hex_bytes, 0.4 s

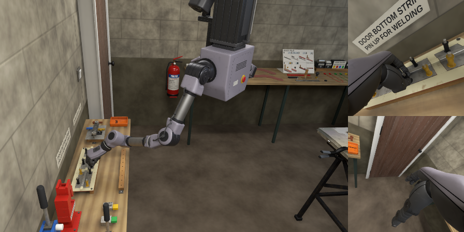R 197 676 2037, 0 100 0, -78 0 62, 96, tips 15 -12 123, 26 105 124, 5 106 125, -16 106 122, -40 102 103. L -413 995 1261, -17 98 2, 94 16 30, 0, tips 16 -42 122, 22 -62 127, 5 -47 123, -12 -43 55, -28 -40 51. Base. Camera 1892, 3 46 89, 100 -5 0

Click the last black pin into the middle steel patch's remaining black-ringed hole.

8008008008008008000008008008008008008008008008008008008008008008007FF7F87DF800800800E077FA88680C8097A27F88007568117FF80D8277FF80D81A800800800
